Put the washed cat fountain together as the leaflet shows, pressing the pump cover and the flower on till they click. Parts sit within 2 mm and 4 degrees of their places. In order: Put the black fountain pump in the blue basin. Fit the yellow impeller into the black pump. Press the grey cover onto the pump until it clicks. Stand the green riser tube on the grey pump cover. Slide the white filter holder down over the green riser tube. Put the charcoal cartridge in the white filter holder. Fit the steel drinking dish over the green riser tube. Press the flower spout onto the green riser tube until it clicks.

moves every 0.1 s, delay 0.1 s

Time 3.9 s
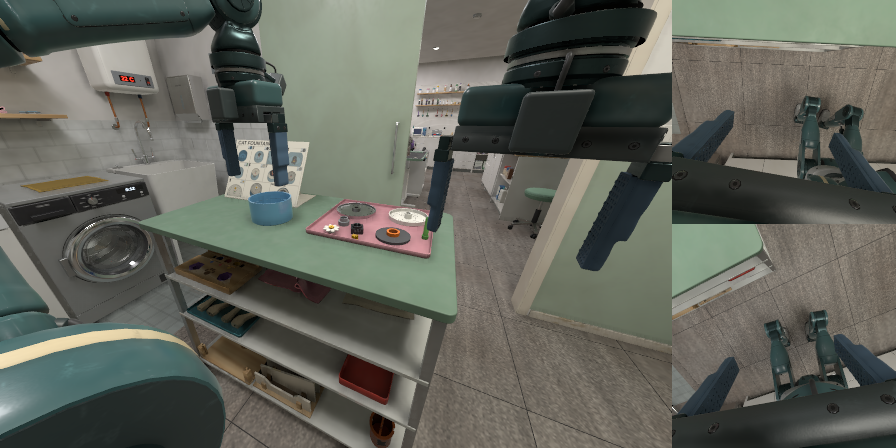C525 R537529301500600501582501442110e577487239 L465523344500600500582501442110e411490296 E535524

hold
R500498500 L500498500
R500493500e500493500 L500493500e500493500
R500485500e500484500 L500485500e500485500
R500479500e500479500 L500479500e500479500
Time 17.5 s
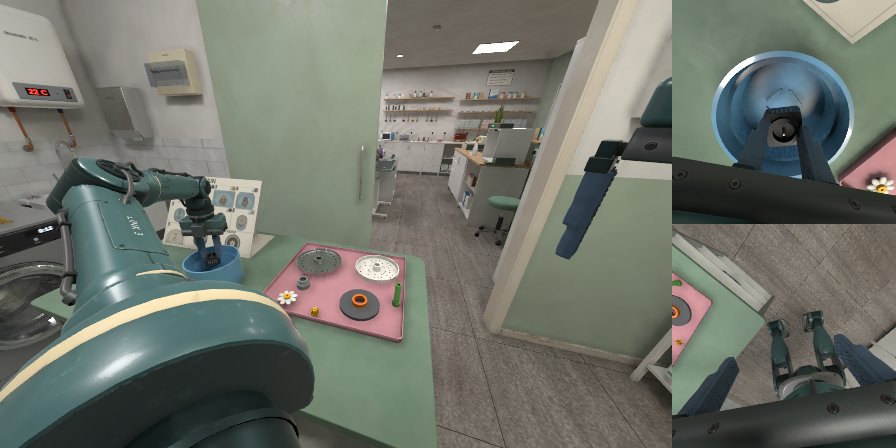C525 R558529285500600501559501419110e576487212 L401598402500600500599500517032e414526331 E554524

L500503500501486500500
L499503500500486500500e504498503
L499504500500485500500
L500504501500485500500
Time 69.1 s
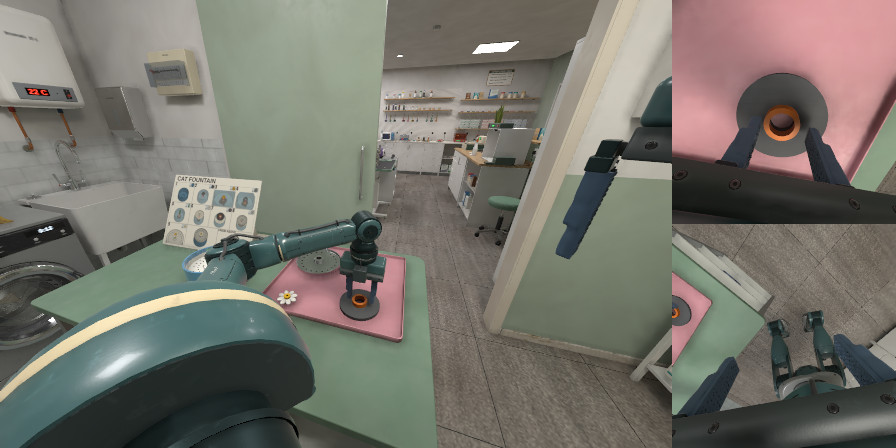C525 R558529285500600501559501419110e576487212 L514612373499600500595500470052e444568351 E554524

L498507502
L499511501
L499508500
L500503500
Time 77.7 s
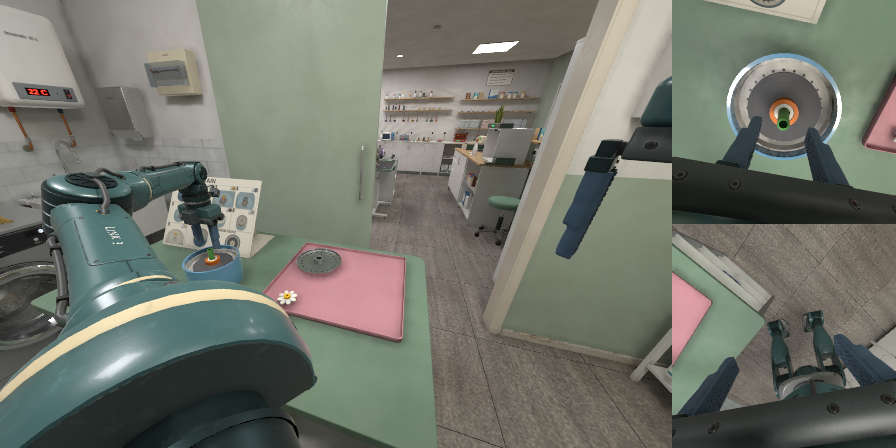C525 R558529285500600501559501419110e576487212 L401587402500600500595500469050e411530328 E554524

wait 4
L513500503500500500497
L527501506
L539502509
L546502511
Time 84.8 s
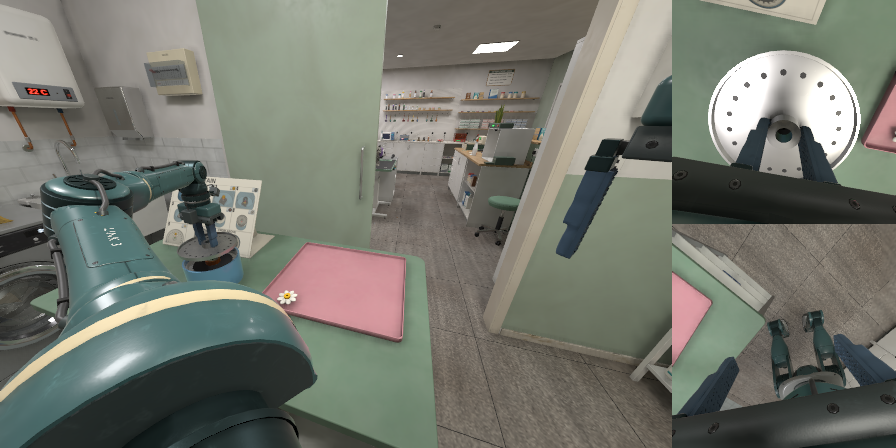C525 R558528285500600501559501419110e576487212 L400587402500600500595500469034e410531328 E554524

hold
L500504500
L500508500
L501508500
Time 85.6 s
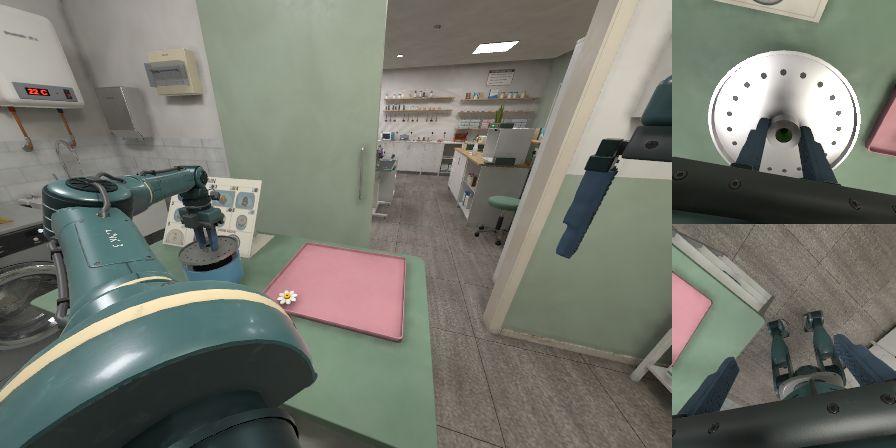C525 R558528285500600501559501419110e576487212 L400590402500600500595500469034e410532328 E554524

hold
L500500500
L500508500
L500515500
L501515500
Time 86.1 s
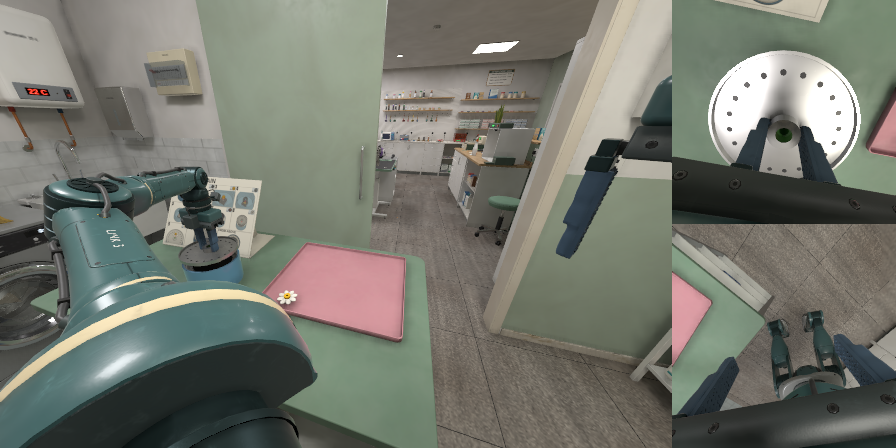C525 R558528285500600501559501419110e576487212 L400593402500600500595500469034e410533329 E554524

L500511500
L500505500
hold
hold
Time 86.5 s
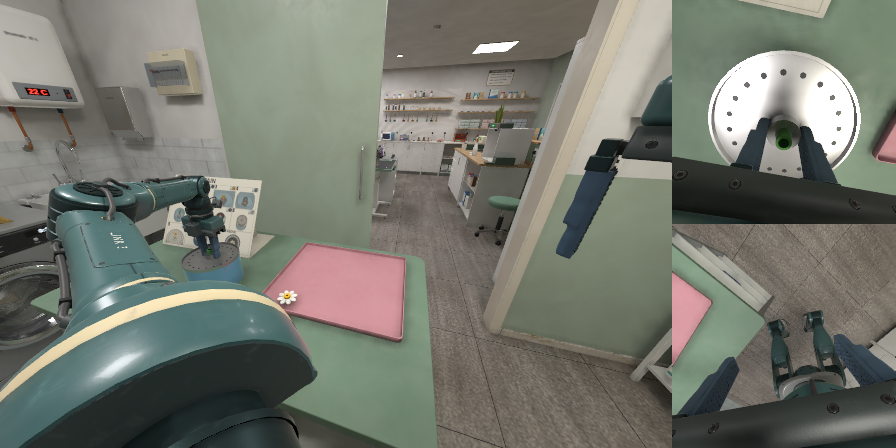C525 R558528285500600501559501419110e576487212 L400597402500600500595500469034e410534329 E554524

L500500500500500500510
hold
hold
L500498500
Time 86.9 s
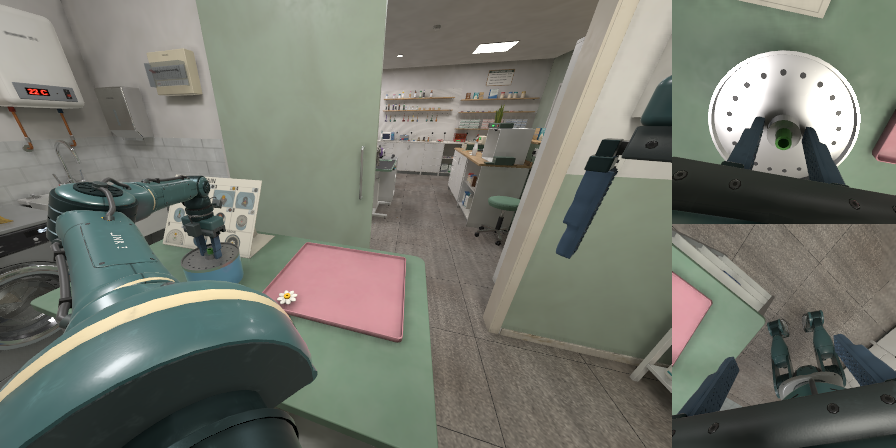C525 R558528285500600501559501419110e576487212 L400597402500600500595500469044e410534329 E554524

L500489500
L500481500
L500479500
L500482500
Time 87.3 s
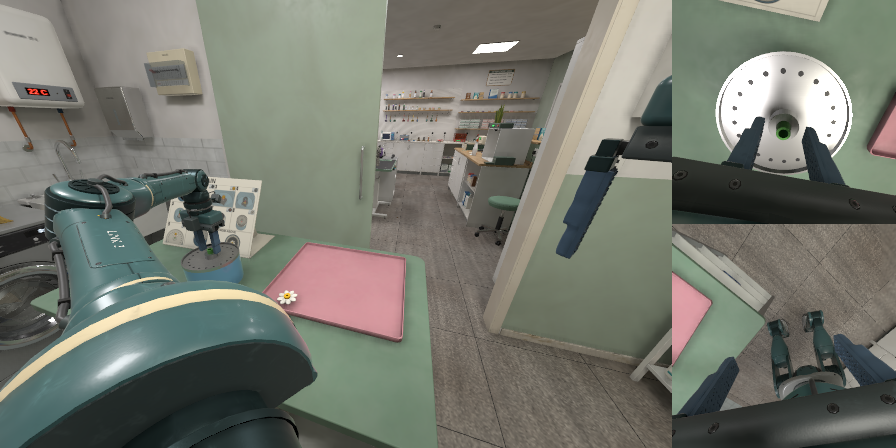C525 R558528285500600501559501419110e576487212 L400590402500600500595500469044e410532329 E554524

L500489500
hold
hold
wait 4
L511496496500500500486
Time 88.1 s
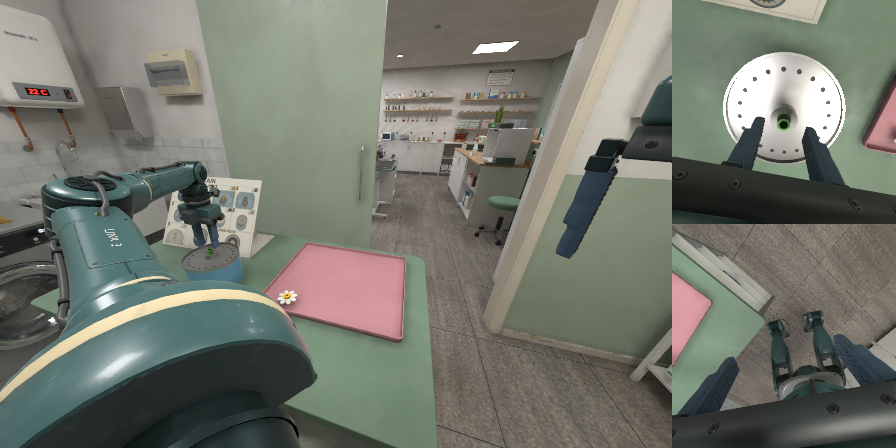C525 R558528285500600501559501419110e576487212 L400588402500600500595500469044e410531328 E554524

L523493491
L533494486
L541499484
L546504483
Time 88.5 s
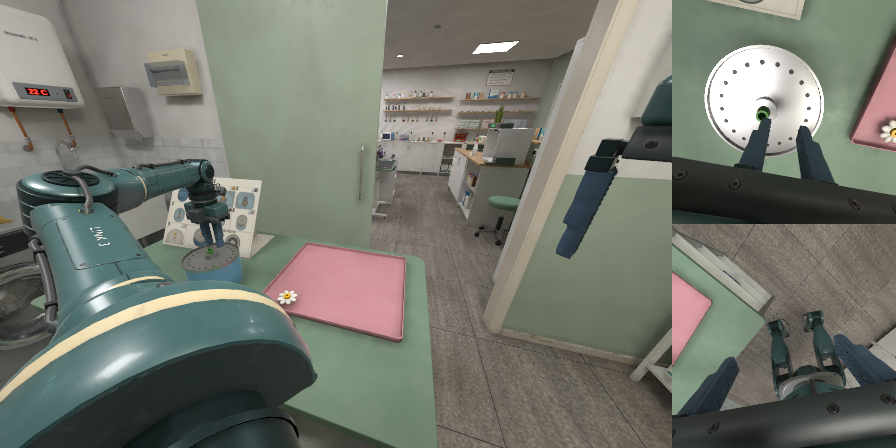C525 R558528285500600501559501419110e576487212 L411586398499600500595500469030e407527323 E554524

L547507482
L545511482
L544515482500500499500
L543519483
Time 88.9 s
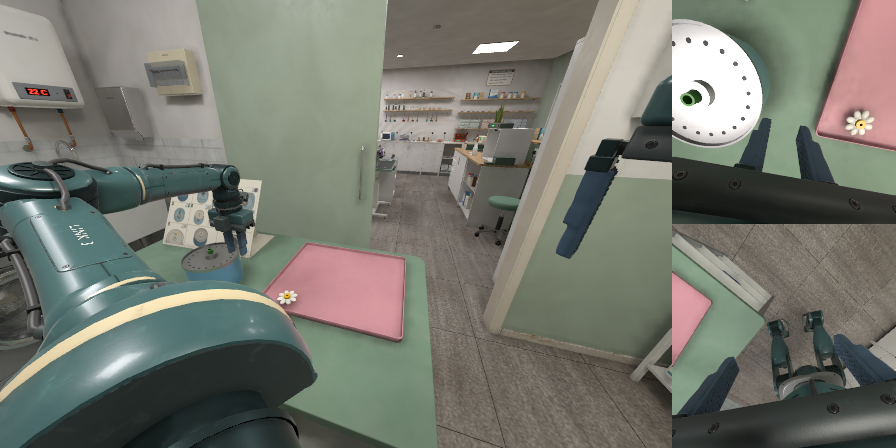C525 R558528285500600501559501419110e576487212 L432589390499600500595501469030e407525321 E554524

L542521483
L541524484
L541526484
L538527485
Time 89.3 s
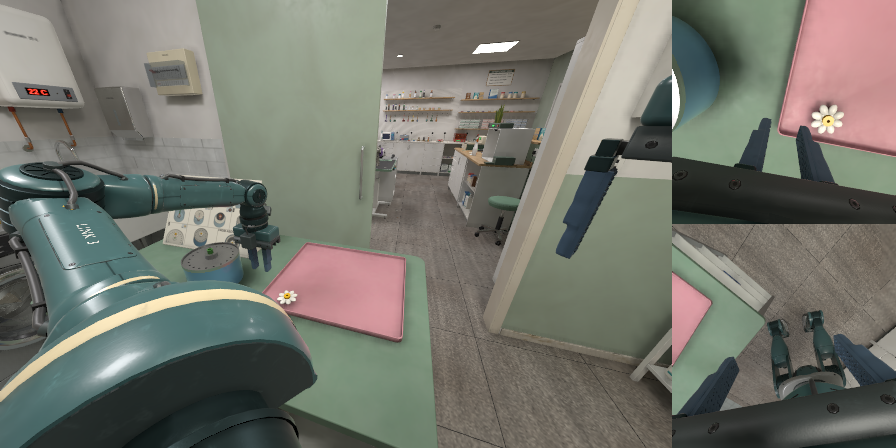C525 R558528285500600501559501419110e576487212 L450599383500600500595500469030e409527325 E554524

L533527486
L524525490
L514520495
L506511498
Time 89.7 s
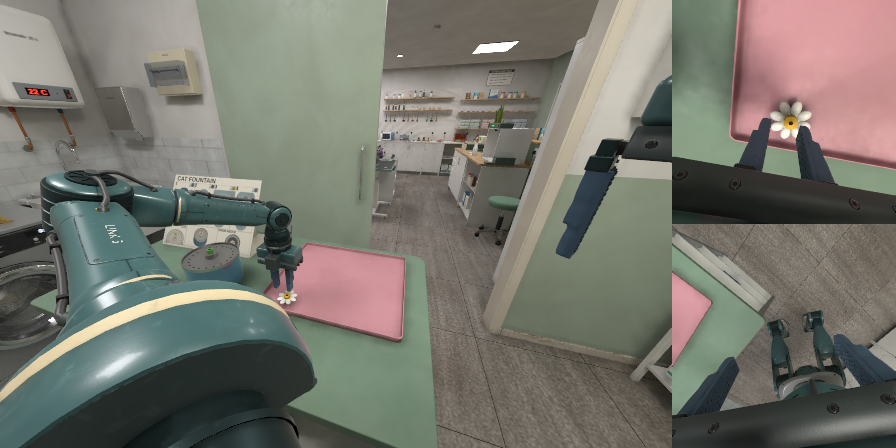C525 R558528285500600501559501419110e576487212 L462610378500600500595500469030e412530330 E554524

hold
hold
L500500500
L500501500
L499505500
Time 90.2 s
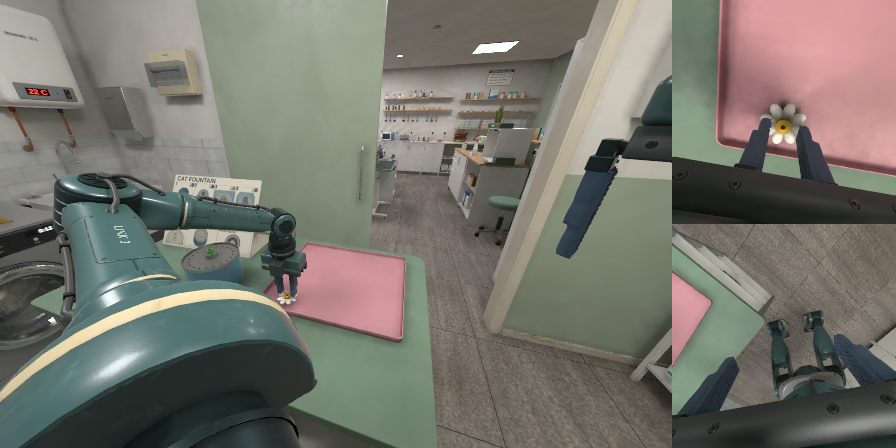C525 R558528285500600501559501419110e576487212 L463612378500600500595500469030e412531330 E554524

L499509499
L499507499
L500503500
hold
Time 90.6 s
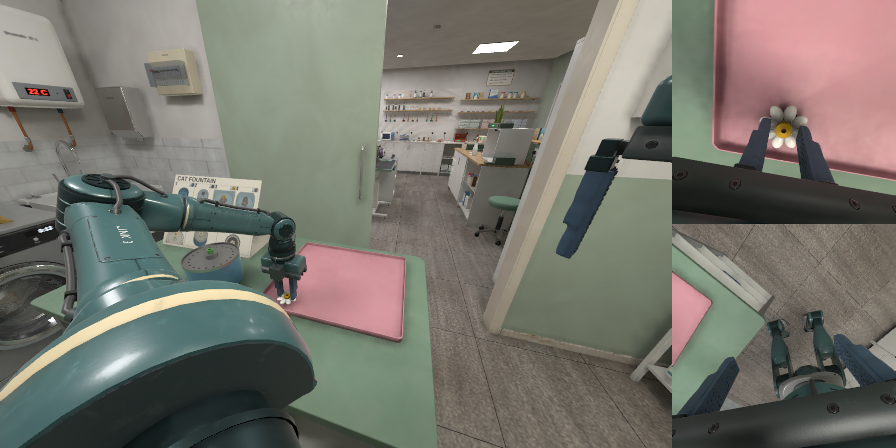C525 R558528285500600501559501419110e576487212 L463614377500600500595500469030e412531331 E554524

L500502500500500500480
hold
hold
hold
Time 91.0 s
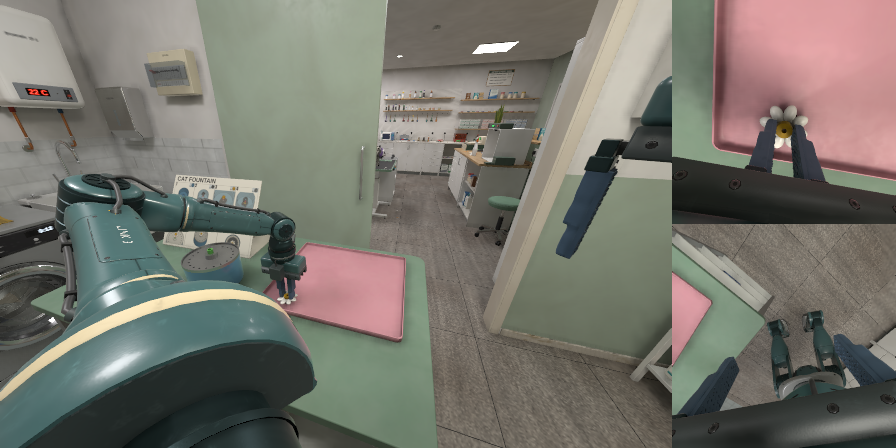C525 R558528285500600501559501419110e576487213 L463614377500600500595500469018e412531331 E554524

hold
hold
L498488501
L494474503
L483465507
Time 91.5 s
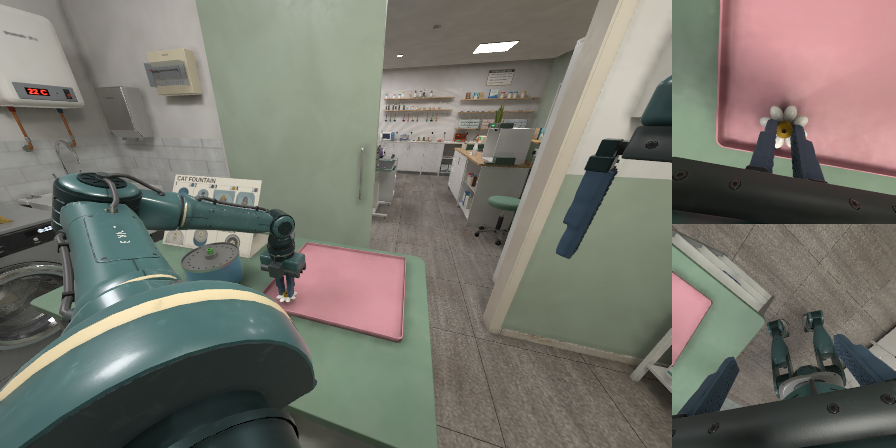C525 R558528285500600501559501419110e576487212 L462609378500600500595500469018e411529329 E554524

L472463512
L464466515
L459469517
L457473517
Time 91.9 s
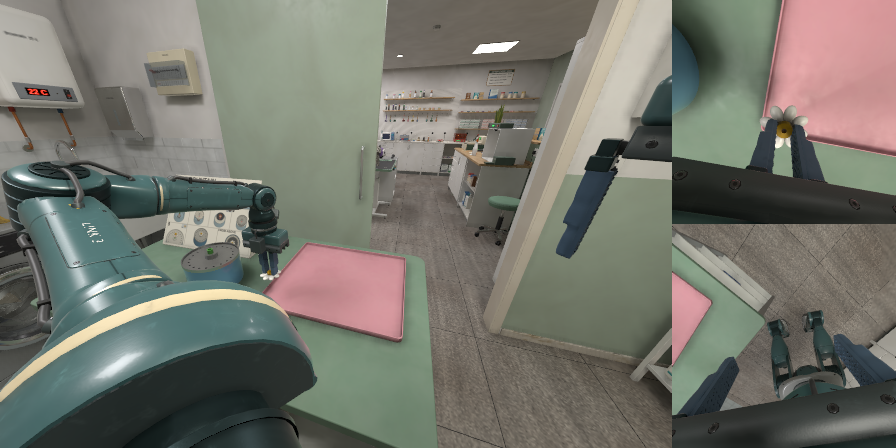C525 R558528285500600501559501419110e576487212 L447594384500600500595500469018e408525322 E554524

L455476518
L454479518
L454482518
L453486519
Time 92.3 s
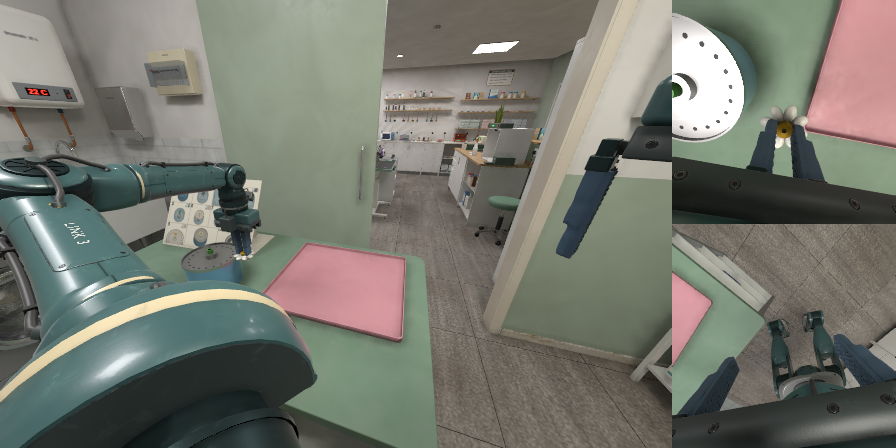C525 R558528285500600501559501419110e576487212 L427585392501600500595499469018e407524320 E554524

L452491519
L452496519
L454501518
L465507514
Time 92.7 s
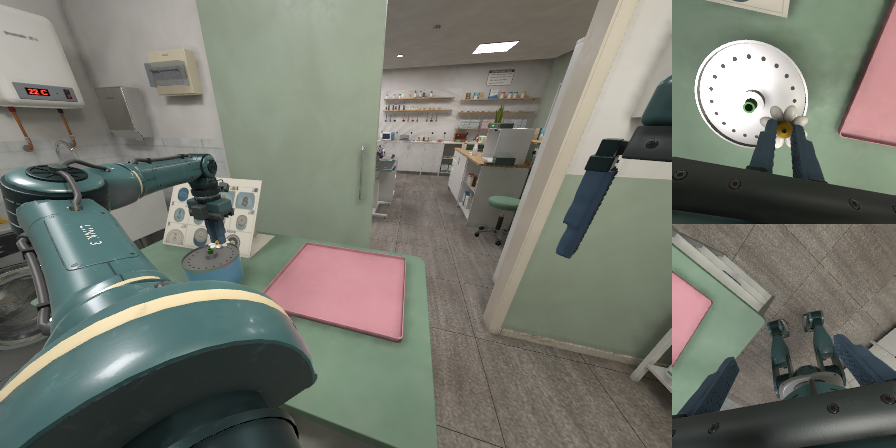C525 R558528285500600501559501419110e576487212 L407582400501600500595499469018e409528325 E554524

L476510509
L488507505
L497502502500500501500
hold
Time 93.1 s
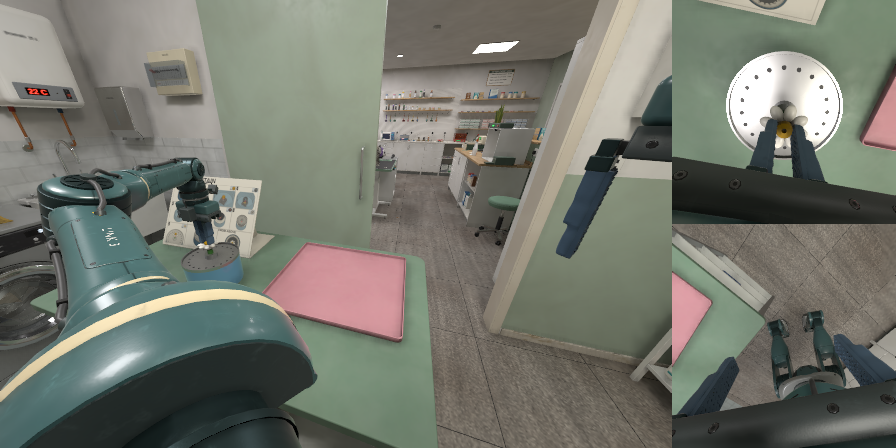C525 R558528285500600501559501419110e576487212 L400585402500600500595500469018e410531328 E554524

hold
hold
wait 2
L499501499508500498500
L499503497514500496500
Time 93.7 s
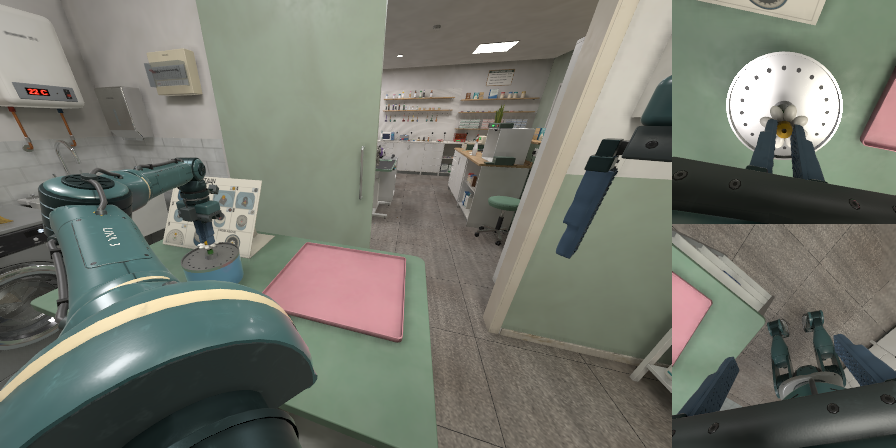C525 R558528285500600501559501419110e576487212 L400585402501600504595501469018e408530325 E554524

L499503496510500496500
L500503499
L501503503
L501502503
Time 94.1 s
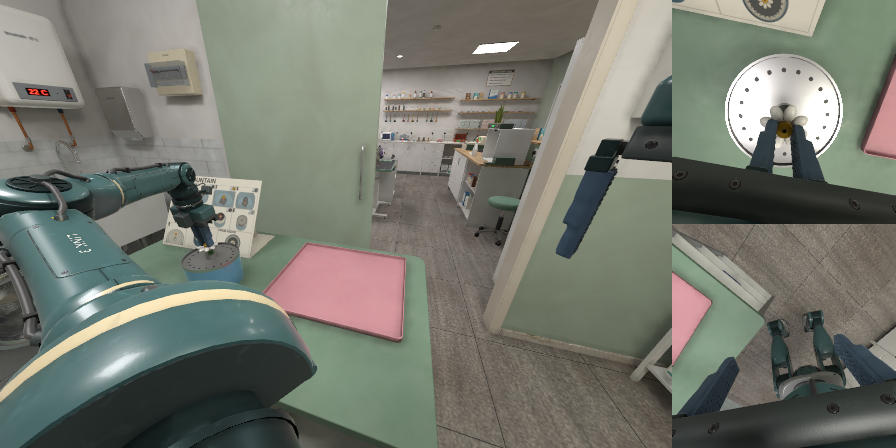C525 R558528285500600501559501419110e576487212 L400587402504599513595500469018e405529320 E554524

L501501502497500501500
L501501501494500502500
L500502501492500503500
L500503500491500503500
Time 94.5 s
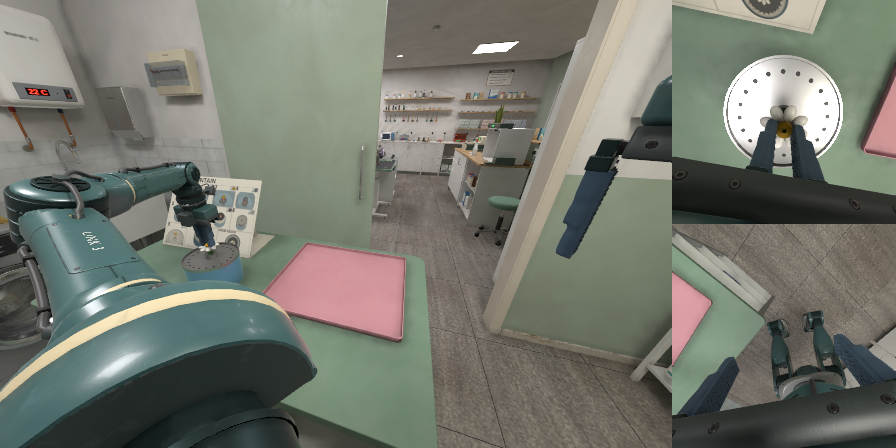C525 R558528285500600501559501419110e576487212 L400587402502600505595500469018e408530325 E554524

L500505500494500502500
L500506500
L499504499
hold
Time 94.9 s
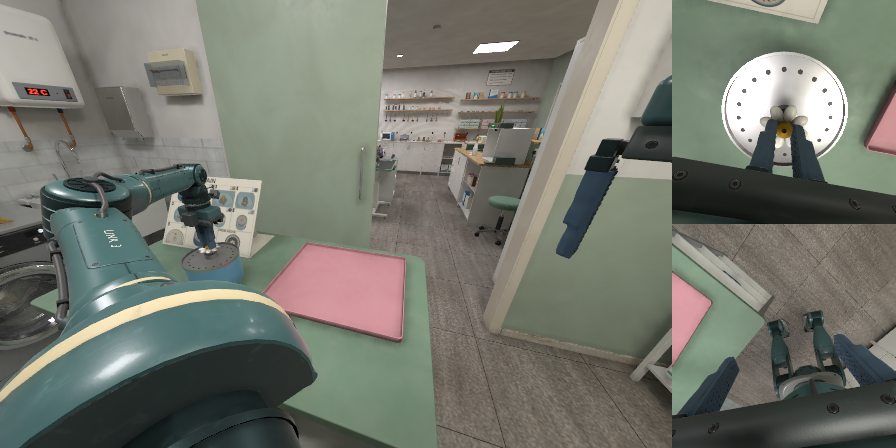C525 R558528285500600501559501419110e576487212 L400589402500600500595500469018e410532328 E554524

L500502500
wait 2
L500505500
L500508500
L500512501
L500515501
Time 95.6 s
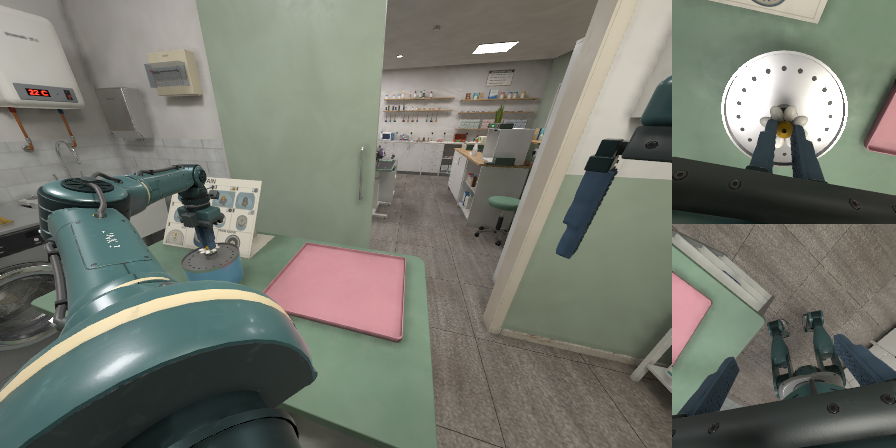C525 R558528285500600501559501419110e576487213 L400589402500600501595500469018e409532328 E554524

L500518501
L500520501
L500521502
hold
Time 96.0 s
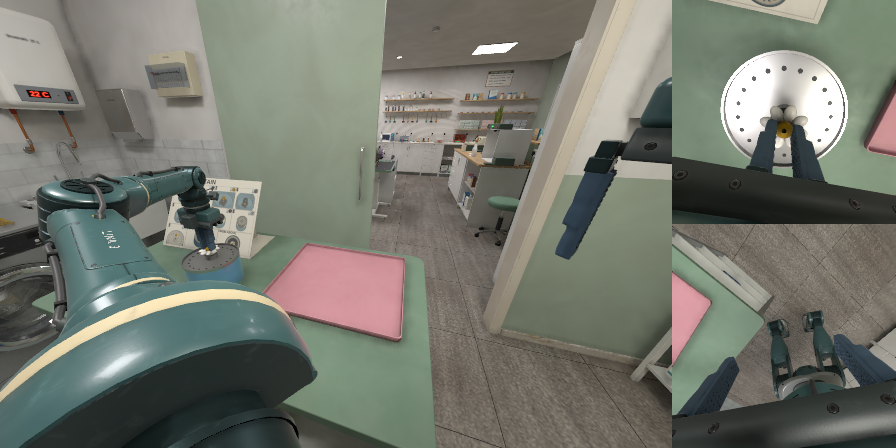C525 R558529285500600501559501419110e575488214 L400590403501600502595500470018e409532329 E554524

hold
L500520502
L500516502
L500511502
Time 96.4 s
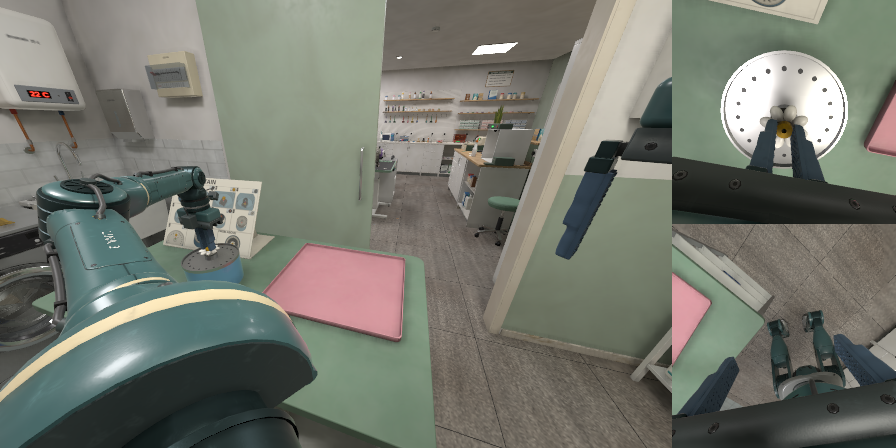C525 R558529285500600501559501419110e575487213 L400589403501600502595500470018e409532329 E554524

L500506502
L500502501
L500501501
hold
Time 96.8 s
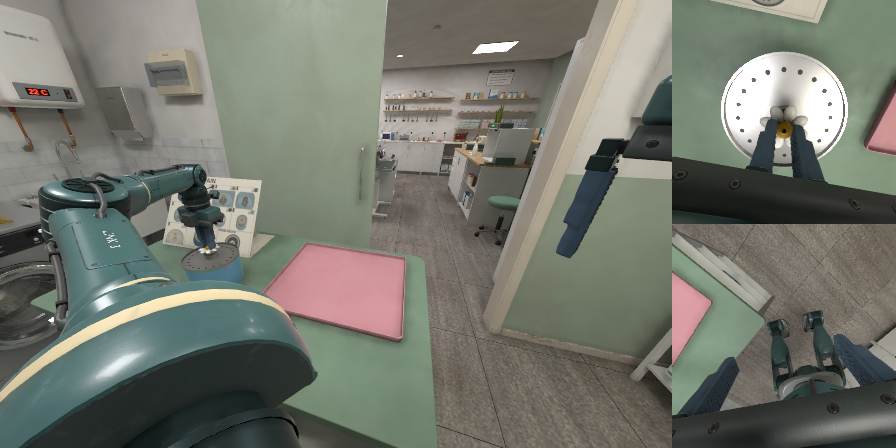C525 R558528285500600501559501419110e576487212 L400589402500600500595500469018e410532328 E554524

hold
hold
L500500500500500500510
hold
hold
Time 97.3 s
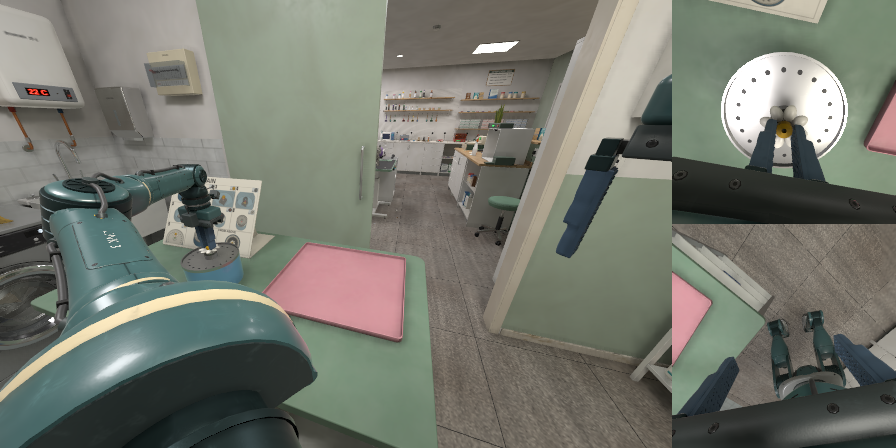C525 R558528285500600501559501419110e576487212 L400589402500600500595500469027e410532328 E554524

L500498500500500500540
L500488500500500500540
L499477498500500500534
L497469493
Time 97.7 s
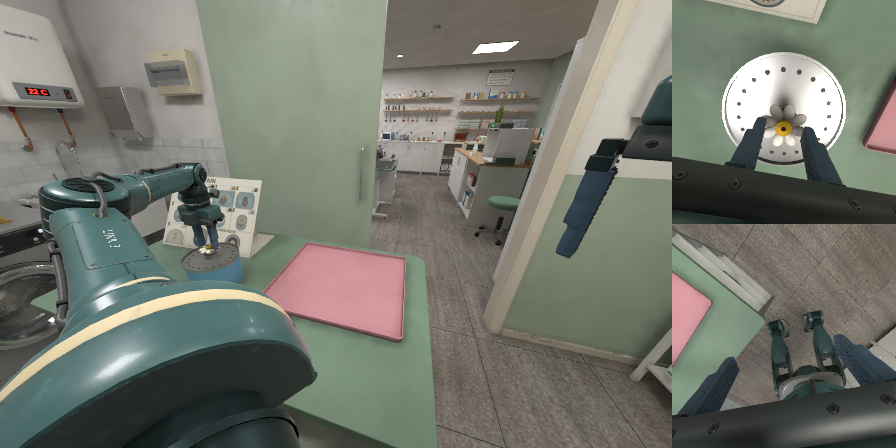C525 R558528285500600501559501419110e576487212 L400586402500600500595500469050e410531328 E554524

L496466487
L494469480
L492473474
L490478469
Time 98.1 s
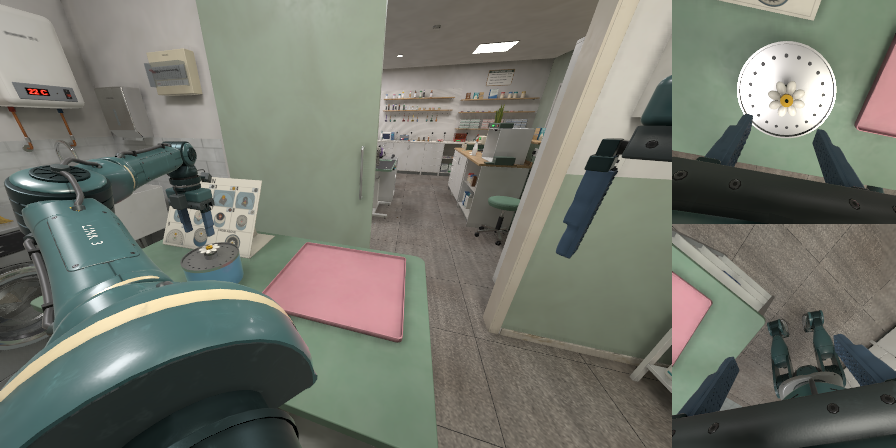C525 R558528285500600501559501419110e576487212 L398572395500600500595500469070e406524320 E554524

L489483468
L491487472
L494491479
L497496489
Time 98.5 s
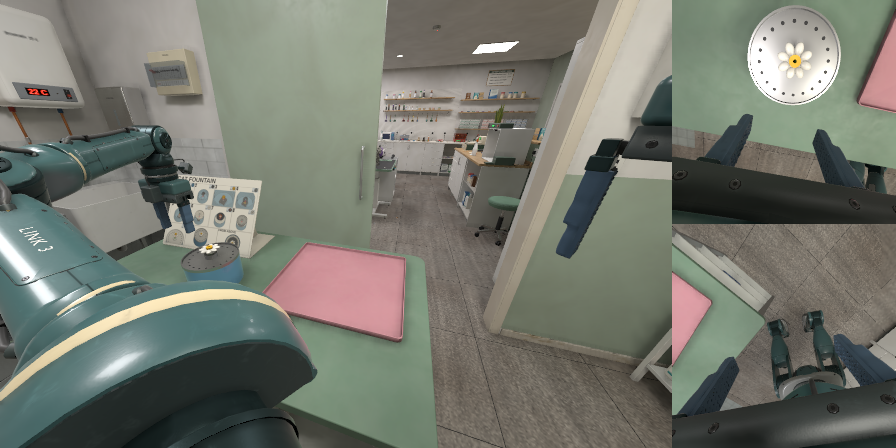C525 R558528285500600501559501419110e576487212 L394565383500600500595500469070e402521308 E554524

L499499497
hold
hold
hold
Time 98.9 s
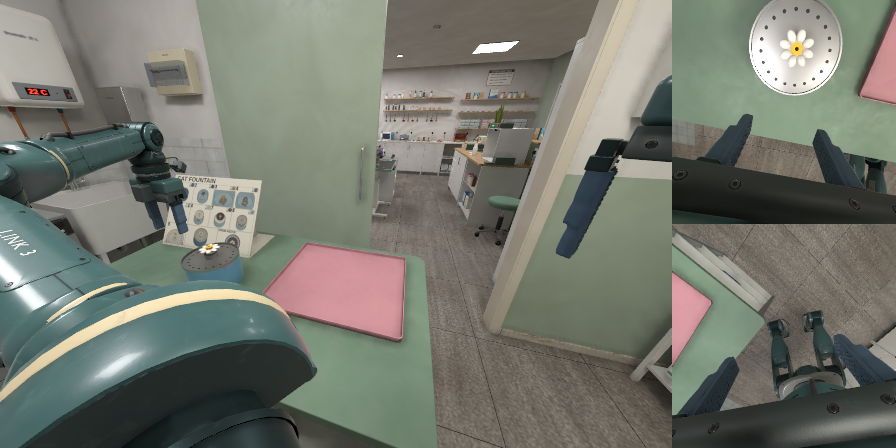C525 R558528285500600501559501419110e576487212 L393564381500600500595500469070e401520307 E554524

hold
hold
hold
hold
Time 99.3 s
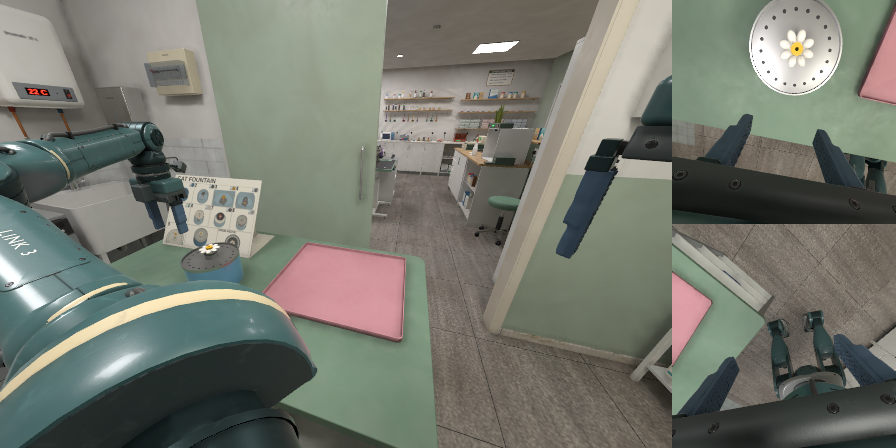C525 R558528285500600501559501419110e576487212 L393564381500600500595500469070e401521307 E554524

hold
hold
hold
hold
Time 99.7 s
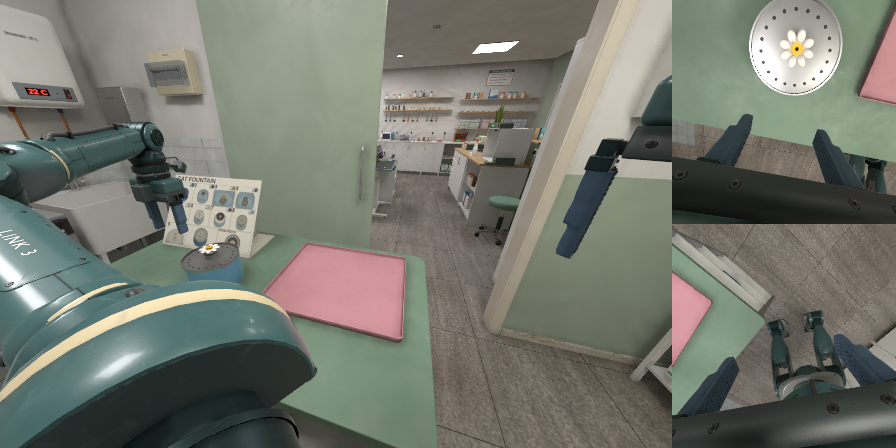C525 R558528285500600501559501419110e576487212 L393564381500600500595500469070e401521307 E554524

done
